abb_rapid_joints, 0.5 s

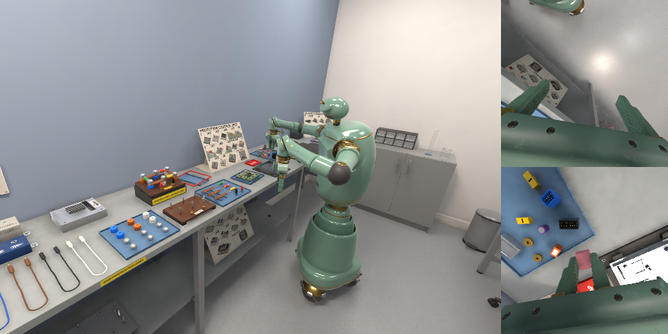R joints 80 68 -59 113 131 -128 46, 468 -357 96, 1 0 -100, -66 75 -1, 21. L joints 101 72 -78 121 136 -122 92, 433 331 123, 1 0 -100, -1 100 0, 110. Torso joints 226. Base. Camera 535 1407 627, 4 -93 -37, -100 -7 7
T_ROB_R: MoveAbsJ [80.3,68.1,-58.6,112.6,131.2,-127.7,46.1], vmax, fine, tool0;
T_ROB_R: g_MoveTo 20.7;
T_ROB_L: MoveAbsJ [101.2,71.9,-78.3,121.4,136.5,-122.0,92.2], vmax, fine, tool0;
T_ROB_L: g_MoveTo 110.0;
Set_torso [226.5];
Set_base [0.0,0.0,0.0];

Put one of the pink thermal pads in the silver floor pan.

T_ROB_R: MoveAbsJ [89.2,46.5,-68.6,112.6,132.3,-130.8,59.4], vmax, fine, tool0;
T_ROB_R: g_MoveTo 0.3;
T_ROB_L: MoveAbsJ [101.1,71.9,-78.3,121.4,136.4,-121.9,92.1], vmax, fine, tool0;
Set_base [-0.1,-0.1,0.0];
